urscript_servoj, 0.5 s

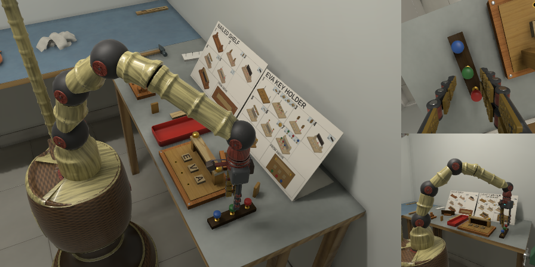R joints 48 17 22 76 0 64 -32, 454 -471 98, 0 1 -100, 28 96 1, 43. Torso joints 98. Base. Camera 44 -1112 1073, 30 67 -68, 91 -42 0
servoj([0.8425, 0.2946, 0.3881, 1.3348, 0.0076, 1.1230, -0.5648])
rq_move(172)
set_torso([0.098])
set_base([0.000, 0.000, 0.0000])

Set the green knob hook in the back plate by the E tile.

servoj([0.8443, 0.3037, 0.3948, 1.3344, 0.0058, 1.1111, -0.5762])
set_base([0.000, 0.000, -0.0002])
